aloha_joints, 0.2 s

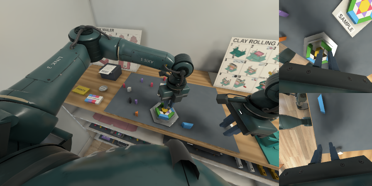R joints 117 59 -117 127 -81 80 -34, 357 -231 76, 0 0 -100, 99 14 0, 24. L joints 101 13 -101 98 -82 79 114, 410 -14 62, 2 -2 -100, 51 -86 3, 18. Torso joints 308. Base. Camera 106 27 418, 67 23 -70, 33 -95 0
[1.767, 0.230, -1.765, 1.717, -1.424, 1.380, 1.996, 0.16, 2.049, 1.038, -2.036, 2.221, -1.411, 1.394, -0.598, 0.21, 0.308, 0.000, 0.000, 0.000]

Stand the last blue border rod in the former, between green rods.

[1.767, 0.231, -1.765, 1.717, -1.424, 1.380, 1.996, 0.25, 2.049, 1.038, -2.036, 2.221, -1.411, 1.394, -0.597, 0.21, 0.308, 0.000, 0.000, 0.000]
